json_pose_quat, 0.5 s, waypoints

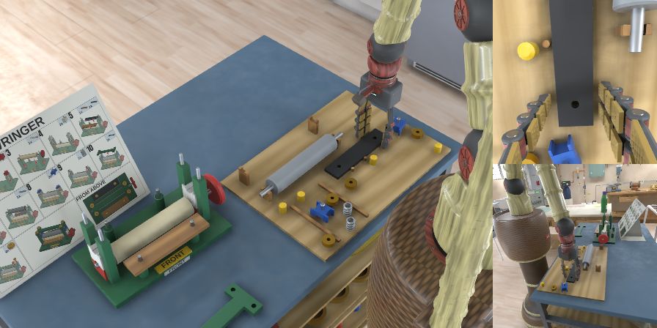R 478 -315 894, 1 0 -100, 100 1 1, 58. Base. Camera -245 782 2110, 52 -47 -71, -70 -71 -4
{"arm": {"position": [0.478, -0.315, 0.894], "rotation": [0.001, 0.705, 0.709, 0.003], "gripper": 0.058}, "base": [0.000, 0.000, 0.000]}

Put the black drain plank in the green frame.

{"arm": {"position": [0.477, -0.285, 0.892], "rotation": [0.001, 0.705, 0.709, 0.002]}}
